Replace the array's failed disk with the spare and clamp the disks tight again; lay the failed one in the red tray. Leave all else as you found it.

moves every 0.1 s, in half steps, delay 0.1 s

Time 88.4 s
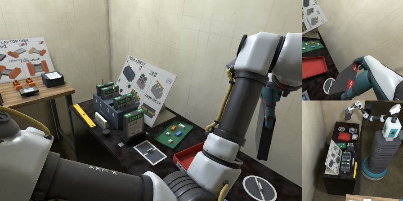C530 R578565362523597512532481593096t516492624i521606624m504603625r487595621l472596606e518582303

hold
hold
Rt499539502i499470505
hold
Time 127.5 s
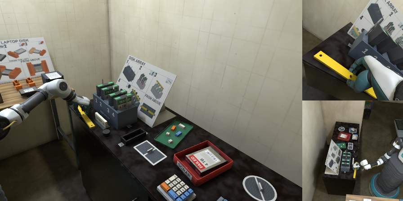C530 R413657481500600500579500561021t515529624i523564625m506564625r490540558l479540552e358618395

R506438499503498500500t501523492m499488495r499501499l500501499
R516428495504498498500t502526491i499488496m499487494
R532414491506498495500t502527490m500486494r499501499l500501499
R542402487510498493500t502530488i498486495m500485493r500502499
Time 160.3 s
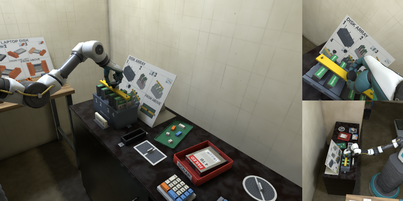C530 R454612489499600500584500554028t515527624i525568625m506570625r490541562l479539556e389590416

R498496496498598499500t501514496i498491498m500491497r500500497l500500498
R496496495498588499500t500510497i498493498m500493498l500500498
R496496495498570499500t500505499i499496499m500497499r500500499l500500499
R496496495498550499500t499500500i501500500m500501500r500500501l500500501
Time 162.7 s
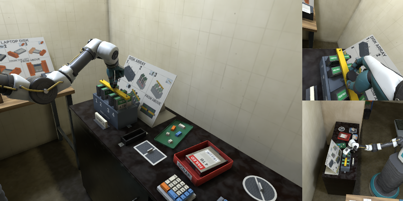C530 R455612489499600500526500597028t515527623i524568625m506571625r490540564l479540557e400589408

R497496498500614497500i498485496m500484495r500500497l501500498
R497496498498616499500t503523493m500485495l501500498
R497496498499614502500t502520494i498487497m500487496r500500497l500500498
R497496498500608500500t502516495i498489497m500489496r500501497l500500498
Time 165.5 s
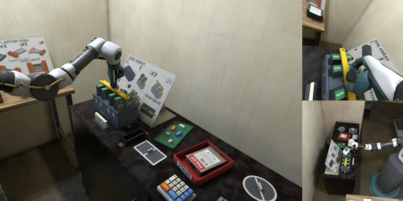C530 R455612489500600500484500599037t515520624i524572625m506572626r490540566l479539560e406576412

R495496496500526500500t500501500i500499500m500499500
R495496496500562500500t500508498i500496499m500496498r500500499l500500499
R495496496500582500500t501519495i499491497m500491496r500500497l500500497
R497496498500596500500t503528491i498486496m499485494
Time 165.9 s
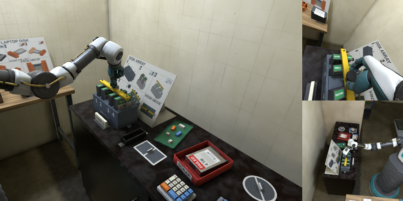C530 R455612489500600500505500600031t515524624i524570625m507570625r490540566l479539559e402585408

R497496498500604500500r500500497l501500497
R497496498500612500500t503526491i498485496m499484494r500500497l501501497
R497496498498614499500t503525492r500500497
R497496498498616499500t503522493i498487497m500485495r500500497l500500498
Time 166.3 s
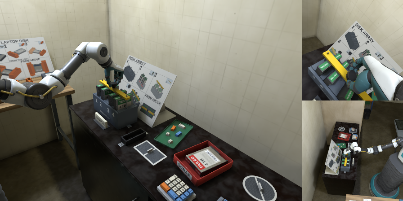C530 R455612489499600500570500571028t515527624i524569625m506570625r490540562l479540555e392591413

R497496498498610499500t502520494i498488497m500486496r500500497l500500498
R497496498498600499500t502518495i498489498m499489497l500500498
R495496496498590499500t501516496i499491498m499490497r500501498l500501498
R496496495498572499500t501508498i499495499m500495498r500501500l500500499
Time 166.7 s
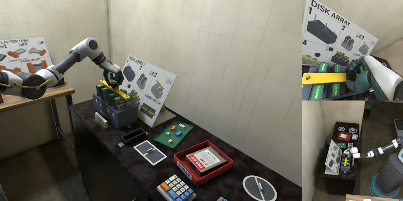C530 R455612489500600501600500506029t515526624i524569625m506570625r491540558l479540553e385581424

R496496495498552499500t500501500i500500499m501500500r500500501l500500501
R496496495499518502500t500498500i500502500m500502500
R496496495499478502500t500497500i500504500m500504500
R496498495500448500500t500494500i500505500m500504500r500500502l500500502
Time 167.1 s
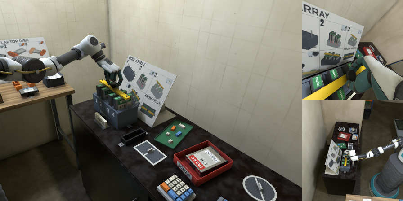C530 R455612489500600500598500480033t516524624i524571625m507572626r491540559l479540553e385576427

R496498495500432500500t499494500r500500503l500499504
R498496496500414500500t500496500i500501500m500501500r500500504
R498496499500398500500t500499500r499501503l500499504
R498496499500388500500r499501503l500500502
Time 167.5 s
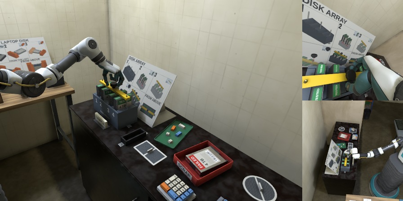C530 R455612489500600500595500531042t515518624i524575625m507575626r491540563l478539557e388590417

R497496498500386500500r500500502
R498494496500384500500r500500502l501500501
R500494497502386501500
R498494499502394501500
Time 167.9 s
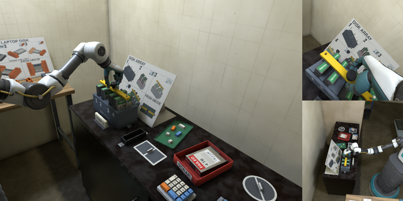C530 R455612488501600499544501590041t515519624i524574625m507575626r490540565l479539559e399589408

R498494499502400501500t500501500i500499500m499498499
R498494499502418501500t500505500i500495500m499494499
R498494499502444501500m500495500
R496496499502488501500t500504500i500495500m500496500
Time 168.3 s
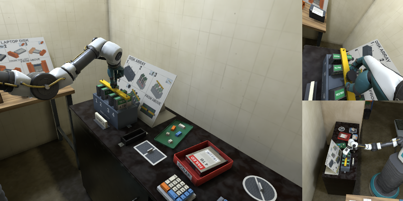C530 R455612489500600500483500599036t515521624i524572625m506572625r490540566l479539559e406576411

R495496496500534500500t500501500i500499500m501500500
R495496494500566500500t501511498i499495499m500495498r500500499l500500499
R495496496500584500500t502525493i498488497m499488496r500500497l500500498
R497498498500598500500t504535485i497482494m499481492l501500497
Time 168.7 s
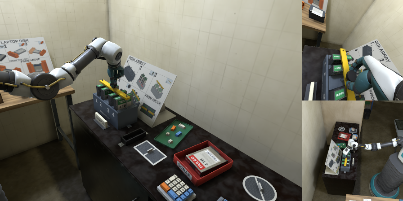C530 R455612489500600500508500600030t515526624i524570625m507571625r490540565l479539559e402586408

R497496498500606500500t503530488i498483495m499482493r500500497
R497496498500612500500t502528490i498483495m500482494r500500497l501501497
R498496499500616500500t502525491i498484495m500483494
R497496498498616499500t501521493i498487497m500486496r500500497l500500498
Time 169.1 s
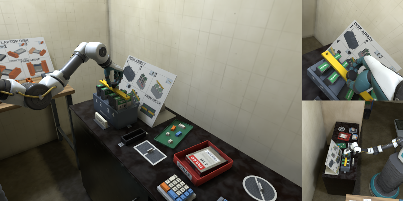C530 R455612489499600501573500568027t516528624i525569625m506570625r490540561l479539555e391592413

R497496498498608499500t501516496i498490498m499489497r500500497l500500498
R497496498498596499500t500511497i498492498m500491497l500500498
R497496498498586499500t500507498i498494499m500493498
R496496495497568500500t500504499i499497499m500497499
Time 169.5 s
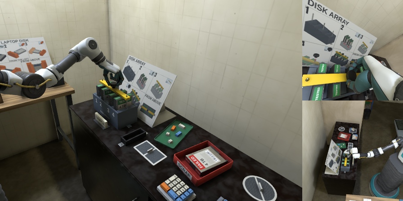C530 R455612489500600501600500504028t516526624i524569625m506570625r490540558l479540553e385581424

R496496495499550502500t500501500i500501500m500501500r500500501l500500501
R495496494500528500500t500499500i501503500m500503500
Rt500497500i500505500m500505500
Rt500493500i500506500m500506500r500500502l500500502
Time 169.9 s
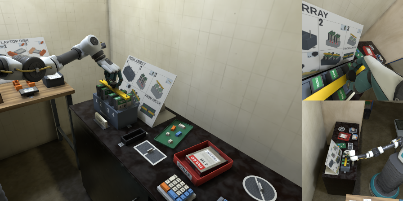C530 R455612489500600500597500474033t516525624i525572626m506573625r490540559l479540554e384572428

Rt499494500i499505500m500502500l500499504
Ri499501500m500499500r500500502
R497496500499492502500i499499500r500500502l501500504
R497496500499470502500r500500502l501500502
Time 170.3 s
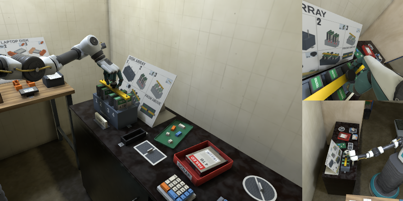C530 R455612489500600500597500474042t515519624i524576625m506575625r490540561l478539557e384572428

R498496499500448500500i500499500r500500502
R498496496501436498500r500500502l500500501
R499496494500422500500r500500502
R498496496500404500500
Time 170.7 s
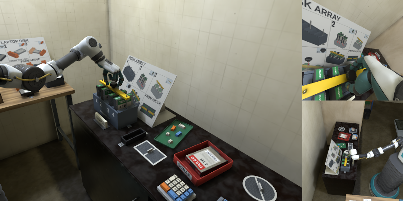C530 R455612489500600500599500510042t515519624i524575625m506575625r491540564l479539559e386586421

R498496496500390500500r499500502
R498496496500386500500
R500496497502386501500
R498496499502386501500
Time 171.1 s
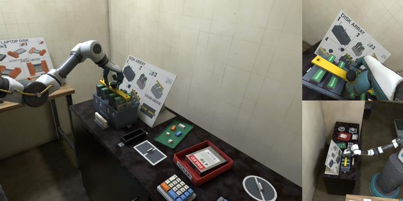C530 R455612489500600499566501575042t515519624i524575625m506575625r490540566l479539560e395591410

R498494499502390501500
R498494499502396501500
R498494499502412501500t500504500i500495500m500495500
R497494498502436501500
